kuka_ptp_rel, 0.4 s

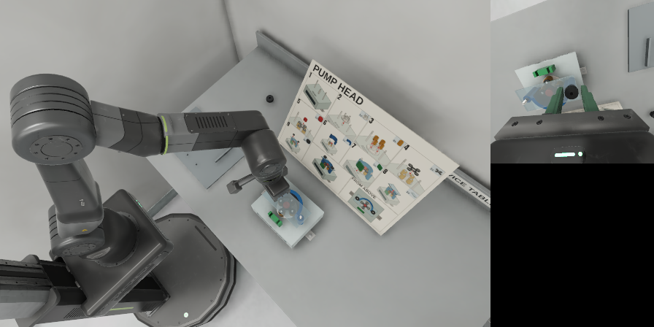R joints 24 37 86 0 58 167, 488 -258 129, -1 0 -100, 19 98 0, 34. Torso joints 487. Camera 347 -483 941, 16 37 -91, 72 -68 -15

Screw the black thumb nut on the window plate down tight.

PTP_REL {A1 -0.05, A2 -0.13, A3 0.23, A4 -0.07, A5 -0.51, A6 -17.15}
